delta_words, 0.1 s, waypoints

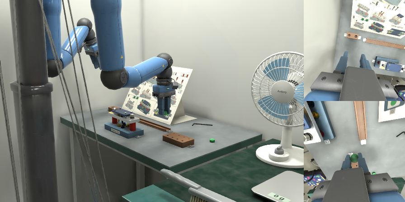R 53 402 1523, 1 100 0, 77 -1 64, 24. L -275 240 1843, 26 94 22, 64 0 -77, 39. Base. Camera 511, 0 23 97, 100 0 0

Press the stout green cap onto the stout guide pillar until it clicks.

R left 27 up 12 away 2 ccw 1 tipleft 1 close 23 L down 1 tipaway 0 B500500500
